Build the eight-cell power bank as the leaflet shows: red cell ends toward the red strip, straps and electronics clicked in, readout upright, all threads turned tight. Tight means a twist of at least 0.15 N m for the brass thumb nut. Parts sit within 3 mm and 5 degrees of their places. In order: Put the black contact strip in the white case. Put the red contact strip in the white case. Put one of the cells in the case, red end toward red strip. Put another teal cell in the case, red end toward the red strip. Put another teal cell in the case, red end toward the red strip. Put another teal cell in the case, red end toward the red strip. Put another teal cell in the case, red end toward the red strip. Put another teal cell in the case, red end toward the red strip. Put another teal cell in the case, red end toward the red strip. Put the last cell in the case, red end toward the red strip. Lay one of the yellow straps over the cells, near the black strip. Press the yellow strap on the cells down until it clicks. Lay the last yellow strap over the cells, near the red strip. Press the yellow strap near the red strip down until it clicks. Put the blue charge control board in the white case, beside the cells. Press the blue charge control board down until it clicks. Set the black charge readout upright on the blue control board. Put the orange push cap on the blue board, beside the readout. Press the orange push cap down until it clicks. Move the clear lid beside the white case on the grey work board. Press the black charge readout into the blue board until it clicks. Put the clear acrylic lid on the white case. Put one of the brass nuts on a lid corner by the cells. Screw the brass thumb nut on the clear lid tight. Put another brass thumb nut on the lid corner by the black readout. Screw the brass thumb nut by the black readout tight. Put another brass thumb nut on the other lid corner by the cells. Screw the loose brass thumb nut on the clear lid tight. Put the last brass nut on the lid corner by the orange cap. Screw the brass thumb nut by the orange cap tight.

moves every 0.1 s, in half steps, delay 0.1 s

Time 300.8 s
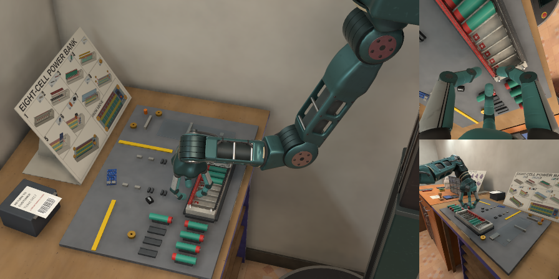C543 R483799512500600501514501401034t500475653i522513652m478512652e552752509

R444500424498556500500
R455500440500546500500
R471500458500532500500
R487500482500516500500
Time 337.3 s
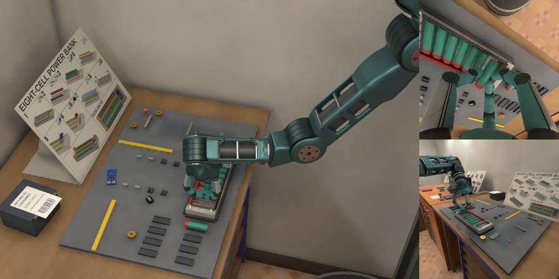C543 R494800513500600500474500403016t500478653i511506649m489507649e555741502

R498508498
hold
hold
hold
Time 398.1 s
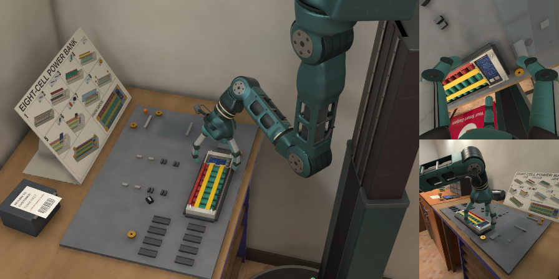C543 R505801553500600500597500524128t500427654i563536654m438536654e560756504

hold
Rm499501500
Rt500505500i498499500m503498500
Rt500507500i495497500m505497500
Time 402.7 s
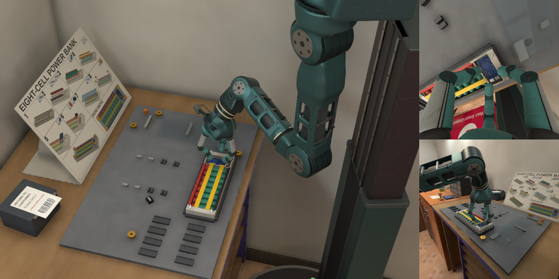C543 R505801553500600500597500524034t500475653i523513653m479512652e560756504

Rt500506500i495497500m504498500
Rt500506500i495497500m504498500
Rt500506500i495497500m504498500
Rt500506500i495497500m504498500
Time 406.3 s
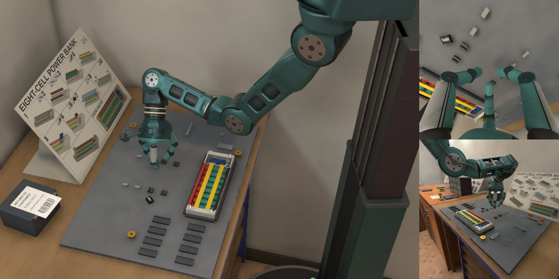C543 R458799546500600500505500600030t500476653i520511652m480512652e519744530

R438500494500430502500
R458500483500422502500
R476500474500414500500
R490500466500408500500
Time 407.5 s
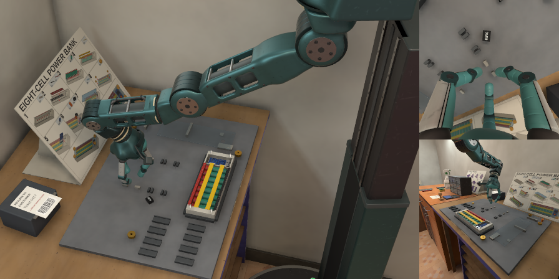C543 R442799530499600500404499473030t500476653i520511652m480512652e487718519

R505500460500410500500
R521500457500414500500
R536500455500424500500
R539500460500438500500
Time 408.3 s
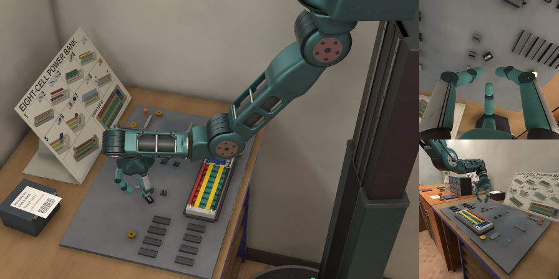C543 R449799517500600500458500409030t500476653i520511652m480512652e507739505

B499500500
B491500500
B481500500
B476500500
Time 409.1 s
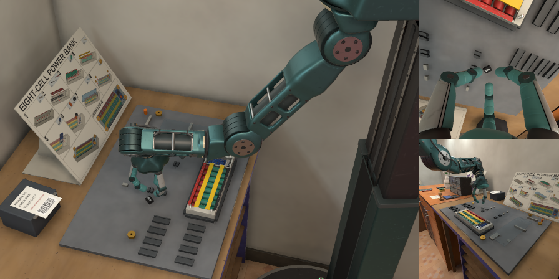C543 R458798517499600499458499409030t500476653i520511652m480512652e515740505

R490512500 B500500500
R502510500
R510504500
R508502499
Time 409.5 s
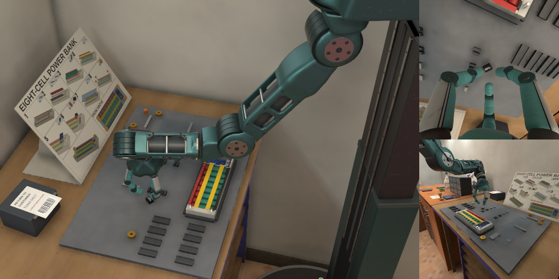C543 R456801517500600499458500409030t500476653i520511652m480512652e514739506

R500504500
hold
hold
hold
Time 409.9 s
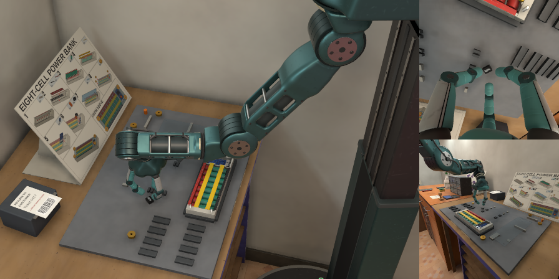C543 R456801517500600499458500409030t500476653i520511652m480512652e515739505

hold
hold
hold
hold
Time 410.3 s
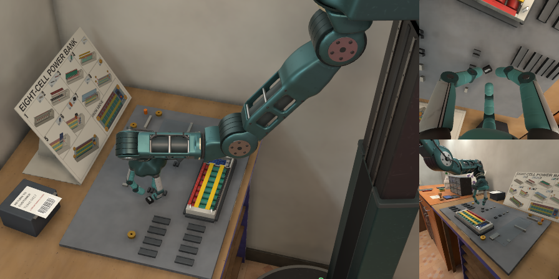C543 R457801517500600499458500409030t500476653i520511652m480512652e515739505

hold
hold
R500500500
hold
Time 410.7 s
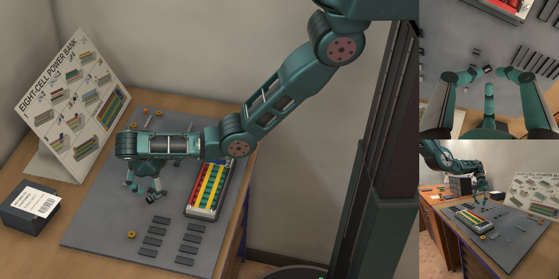C543 R456801517500600500458500409030t500476653i520511652m480512652e515739505

hold
R498520500500502500500
R496540499500504500500
R496548499500504500500
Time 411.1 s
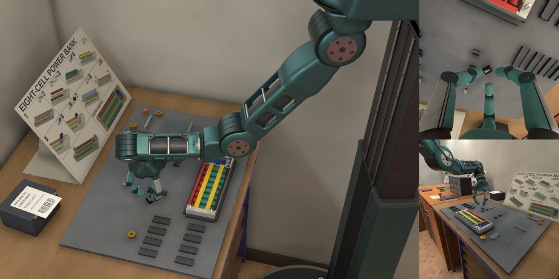C543 R456804517500600500457500410030t500476653i520511652m480512652e514739505

R498542500
R500524500
hold
hold
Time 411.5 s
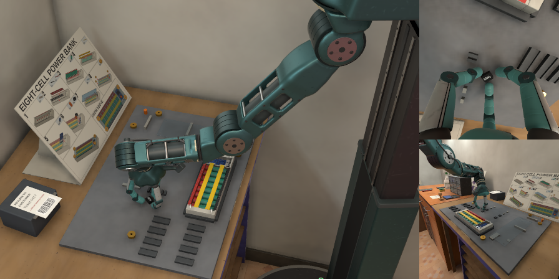C543 R456811517500600500456500410030t500477652i520511652m480512652e512737505

Rt500503500i498499500m502499500
Rt500508500i493496500m507496500
Rt500510500i492496500m508495500
Rt500504498i496497498m504497498
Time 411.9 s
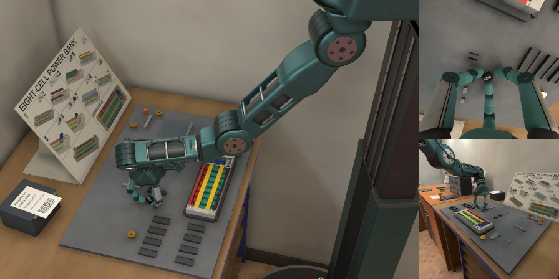C543 R456810518500600500456500410023t500479653i517510653m483510653e512737505

Rt500505498i495497498m505497498
Rt500505498i496498498m505497498
hold
Rm504498499
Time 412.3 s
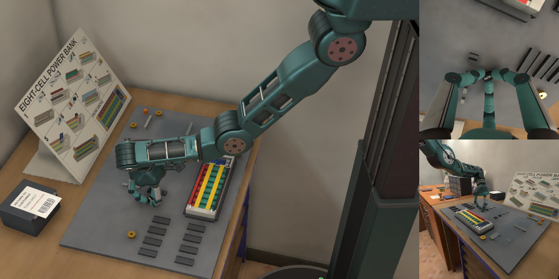C543 R456811517500600500456500410015t500482652i512507651m486508652e512737505

R498500498
R498486498
R498468502500504500500
R488448510500516500500
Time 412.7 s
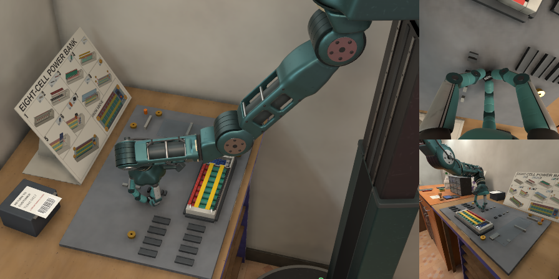C543 R456809517500600500456500410015t500483653i512507651m486508653e512738505

R478440523500532500500
R468458533500552500500
R467486539500566500500
R480498537500574500500
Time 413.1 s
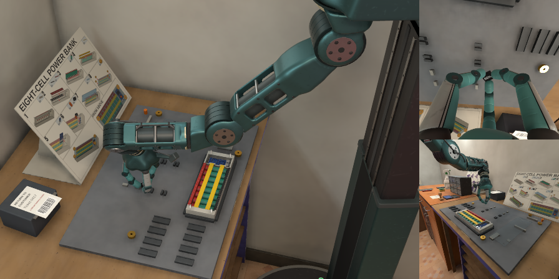C543 R451799522500600500432500426015t500483653i512507651m486508653e506732508

R497498532500574500500
R507498528500574500500
R510498526500574500500
R510500524498576500500
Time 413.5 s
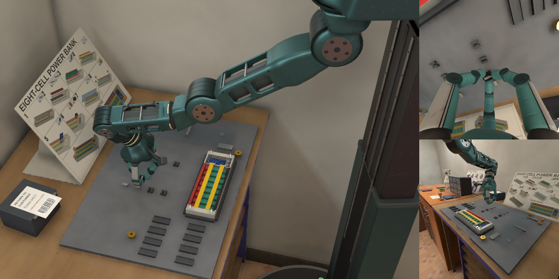C543 R450799529500600500404500471015t500483653i512507651m486508653e496720515

R508500526498576500500
R506500525500574498500
R506500525500574498500
R504500527500574500500e518514536
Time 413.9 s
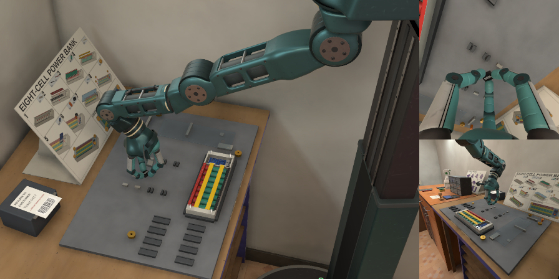C543 R452799534500600500403500525015t500483653i512507651m486508653e492713524

R504500527500574500500
R504500525500574500500
R504500527500576500500
R508502526500574500500
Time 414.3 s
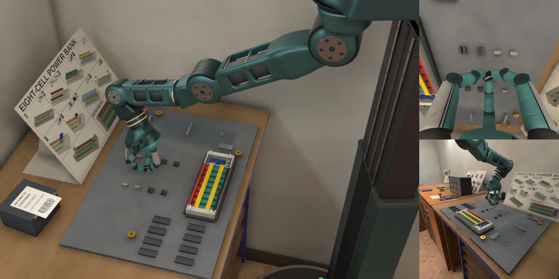C543 R452799539500600500430500572015t500483653i512507651m486508653e497718531

R512500524500574500500
R527500519500574500500
R545500512500574500500
R569502500500568500500
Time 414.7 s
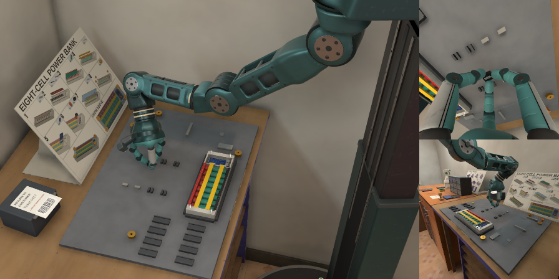C543 R456799544500600500477500597015t500483653i512507651m486508653e509730534

R587500488500560500500
R603500479500554500500
R609500478500552500500
R596500496500558498500
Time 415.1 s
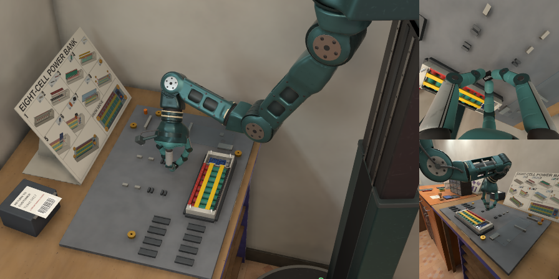C543 R475799541500600499520501598015t500483653i512507651m486508653e532747527

R576500517500566498500
R559500532500572498500t500504499i497498499m504497498
R552502539500574498500
R550502543502574498500
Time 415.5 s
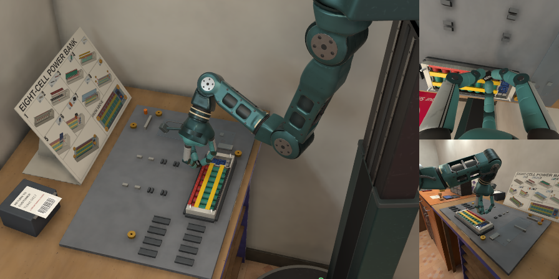C543 R490799545500600499563501577015t500483653i512507651m486508653e551754519

R548502543502574498500
R546500538502570500500
R541500533500560500500
R525506520500536500500
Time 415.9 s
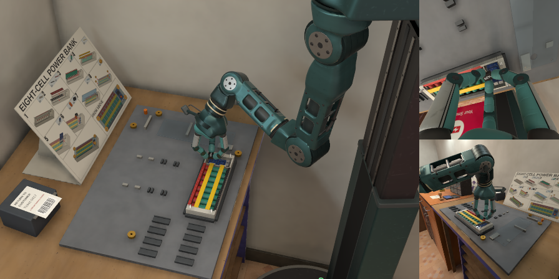C543 R500799553500600499593501536015t500483653i512507652m486508653e560755513

R509512508502514498500
R500514500
R498512500
R500508500
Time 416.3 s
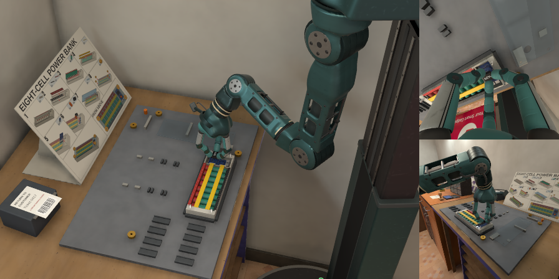C543 R502802555500600500597500525015t500483653i512507652m486508653e563756511

R500504500
hold
hold
hold
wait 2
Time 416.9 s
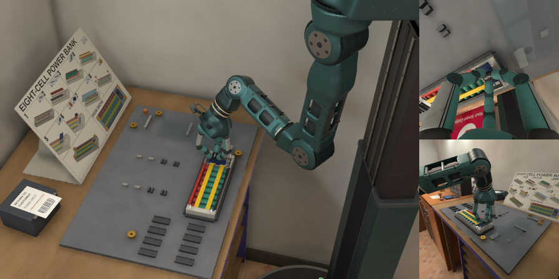C543 R502802555500600500597500525015t500483653i512507652m486508653e563756511

R502498498
hold
hold
hold
R501504496514502502500
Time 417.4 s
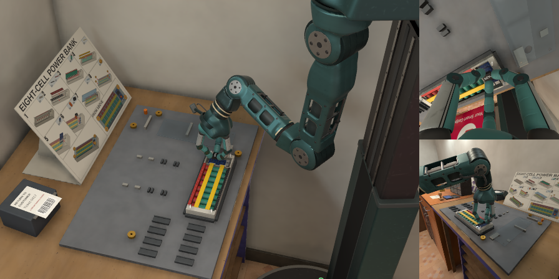C543 R502802555500600500597500525015t500483653i512507652m486508653e563756511

R501506492528504503500
R502504488536504502500
R500504488536504504500
R501510492524502504500
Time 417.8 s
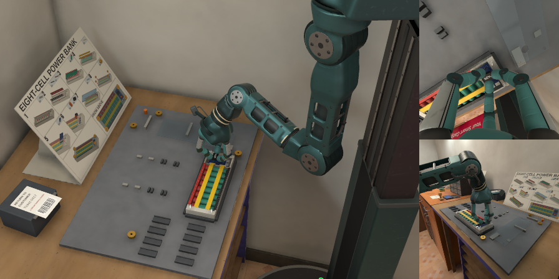C543 R502803554499599516597497523015t500483653i512507652m486508653e569756505

R500516498512500502500
R500512502
hold
R500502500
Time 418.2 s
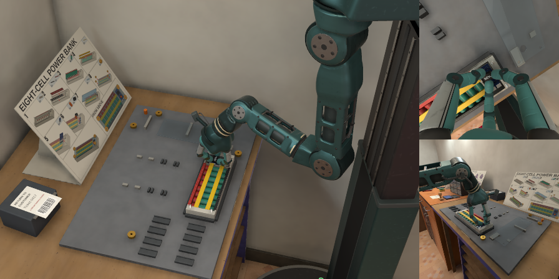C543 R503805553498596527598496522015t500483653i512507652m486508653e574755502

Ri497498498m503497498
Rt500498500i501501500m499501500
hold
hold
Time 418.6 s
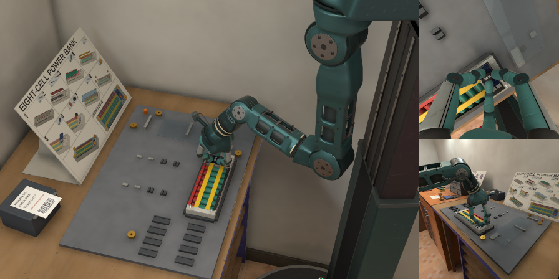C543 R503805554498596527598496522015t500482653i512507651m486508652e574755502

Rt500498500i501501500m499501500
hold
hold
Rt500498500
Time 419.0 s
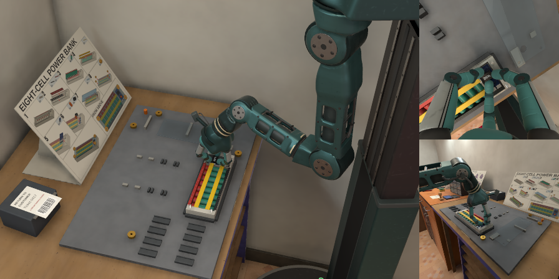C543 R503805554498596527598496522017t500480653i513507651m486508652e574755502

Rm498501500
Ri501501500
Rt500498500
Rm497502501
hold
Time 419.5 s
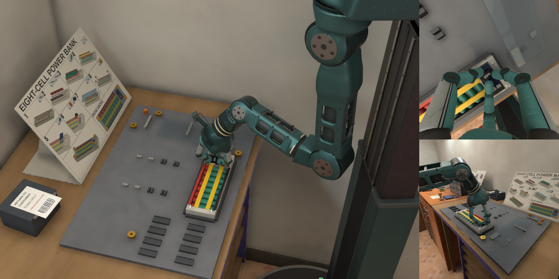C543 R503805553498596527598496522019t500479653i513508651m486508651e574755502

hold
hold
R498498500
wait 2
Ri502501500
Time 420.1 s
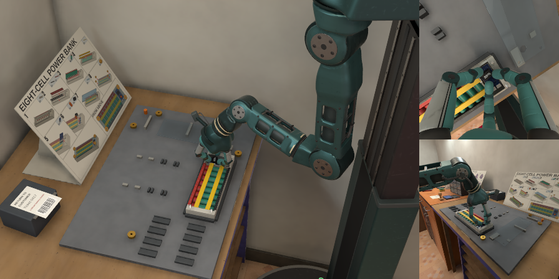C543 R502805553498596527598496522021t500478653i514508651m484509652e573755502

Rt500498501m497501501
Rt500499500i503502501m499501500
Ri502501501
hold
Rt500500499
Rm499501500
Rt500501500
Ri501500501
Rt500500501
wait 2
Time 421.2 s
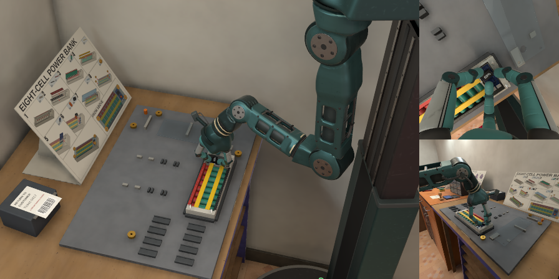C543 R502805554498596527598496522024t500478653i517510653m484509651e573755502

R500492500494500499500
R500484500488500498500
R497484504480500499500m498501501
R497492506472500497500m498501501
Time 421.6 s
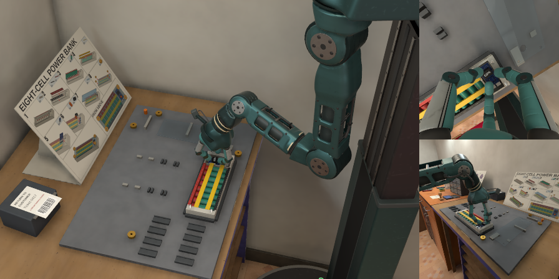C543 R503803553499598522597496522024t500478653i517510653m483510651e572755503

R497496506468500497500
R497496504470500497500
R500498502482500499500
hold
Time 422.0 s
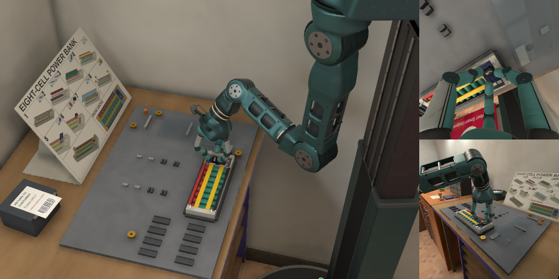C543 R502802554500600501597500523025t500478653i517510653m482511652e564756509

hold
R500498500500500500500
hold
hold
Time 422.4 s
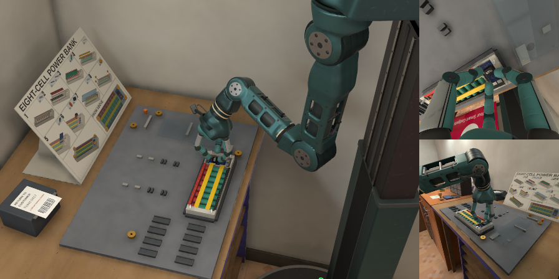C543 R502802554500600500597500523025t500478653i517510653m482511652e564756510

Rt500504500i497498500m502499501
Rt500506500i495497500m504498501
Rm504498500
Rt500506500i495497500m505497500
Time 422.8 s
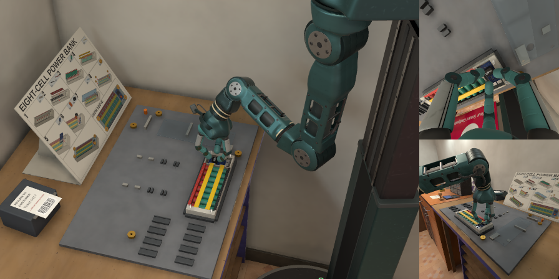C543 R502802554500600500597500523019t500482653i514508653m483510653e563756510

Rt500506500i495497500m505497500
Rt500506500i495497500m505497500
Rt500506499i494497499m505497499
Rt500506499i494497499m506497499
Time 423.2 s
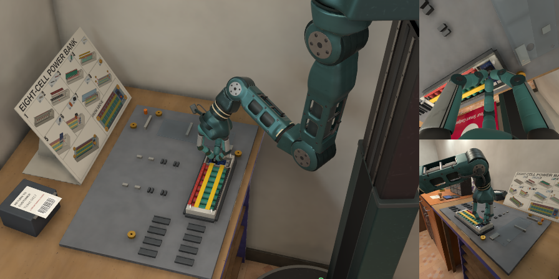C543 R502802554500600500597500523006t500489653i509505653m489507653e563756510

R500502500t500505500m505497500
R500510500t500504500m504497500
R498518500t500502499m502499499
R498520500t500505497i492496496m506496496
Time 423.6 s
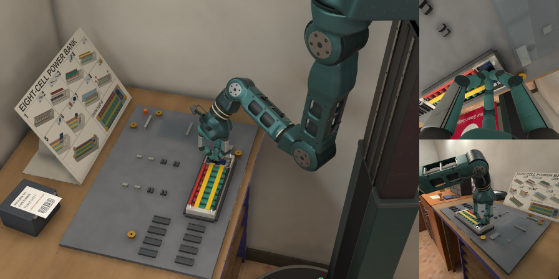C543 R502803554500600500597500523000t500492654i507504654m492505654e563756510

R500520500
R500526498t500513494i484491491m515491491
R500530498t500520489i475486482m524486483
R500532498t500523486i472484478m527484479
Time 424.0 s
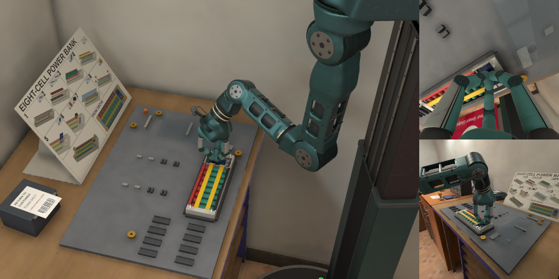C543 R502804554498600501597501523000t500494652i506503652m493504652e564756510

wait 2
Rt500521487
R503526496i473484479m525485480
R502508498t500513491i481489486m518490486
R497482504497502495500t500498498i498499496m502499496
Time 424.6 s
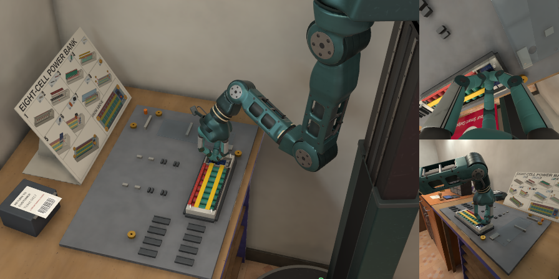C543 R501804554498600501597502523000t500494652i505503652m494503652e564756510

R478454523498506498500t500488500i510506500m490506500
R458434544500510500500t500487501i511507501m489506501
R446434558500514500500
R440440567500516500500i506503501
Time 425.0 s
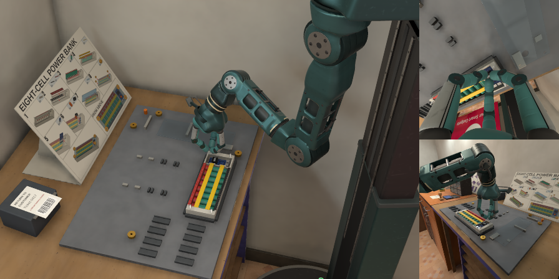C543 R497797558500600500598500519011t500485652i511507651m488507651e559755515

R435446572498516500500t500499500
R433448572500516500500
R433448570500516500500
R436446568502516500500
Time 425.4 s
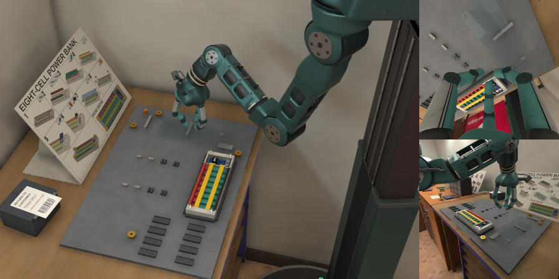C543 R484785573500600499600500507023t500480653i517510652m483510653e544750530

R436446568502516500500
R436446568502518500500
R436448568500516500500
R435448570500516500500
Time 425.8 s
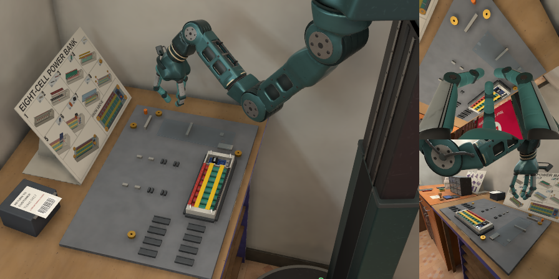C543 R470774587500600500600500495023t500480653i517510652m483510653e531741543

R433446570500516502500
R435446570502516502500
R438448567502516500500
R441450563502516500500
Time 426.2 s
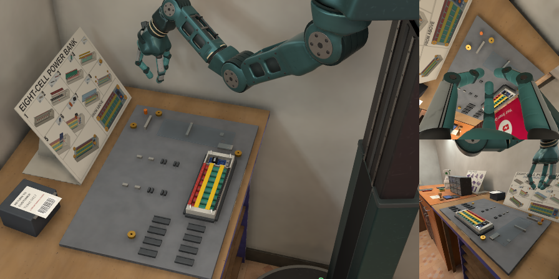C543 R457763602500600499599500484023t500480653i517510652m483510653e518725555

R451460552502512502500
R463472540502510502500
R480486521
hold
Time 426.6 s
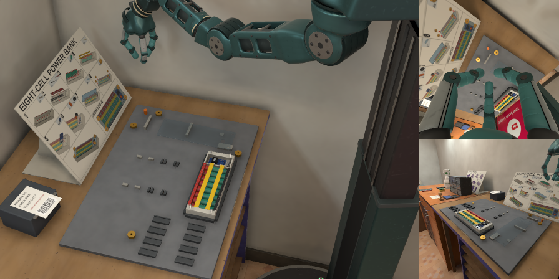C543 R446754613500600499597500474023t500480653i517510652m483510653e510706563

R500500500
hold
hold
hold
